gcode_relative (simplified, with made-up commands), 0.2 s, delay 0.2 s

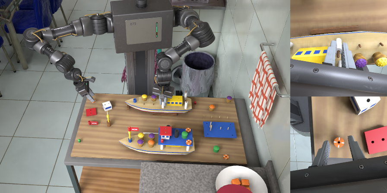R 340 -352 50, 1 39 -92, 100 -1 0, 42. L 504 46 95, 0 1 -100, -51 -86 0, 13. Base. Camera 1683 -233 1328, -71 11 -70, 16 99 -1

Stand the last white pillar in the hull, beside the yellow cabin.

T2 G91 G1 X0.0 Y0.0 Z0.0 A0.0 B0.0 C0.0 S28.5
